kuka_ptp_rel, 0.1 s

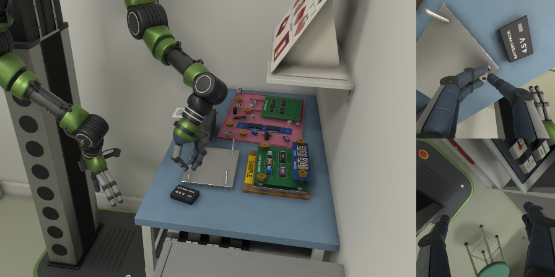R joints 1 -37 91 20 -71 31, 146 -206 722, 26 -13 -96, 70 -65 28, 126, tips 0 -75 146, 12 74 147, -12 74 147. L joints -44 27 51 40 -83 79, 409 -192 853, 0 1 -100, -73 -68 -1, 3, tips 0 11 145, 12 -9 146, -12 -10 146. Torso joints 766. Base. Camera 598 -1119 1503, -12 85 -51, 99 15 2

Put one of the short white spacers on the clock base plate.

L: PTP_REL {A1 0.04, A2 -0.16, A3 0.25, A4 0.15, A5 0.08, A6 0.07}
L: GRIP(0.0)
